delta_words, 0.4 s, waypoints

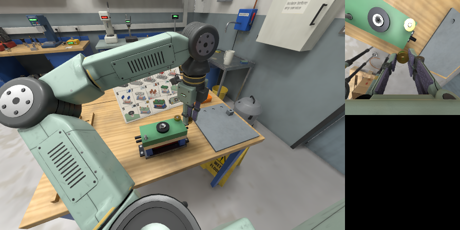R 61 300 311, 1 100 1, 69 -1 72, 28. Base. Camera 496, 0 68 74, 100 0 0

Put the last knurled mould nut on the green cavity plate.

R left 97 up 1 near 23 tipnear 1 ccw 30 close 6 B500500500
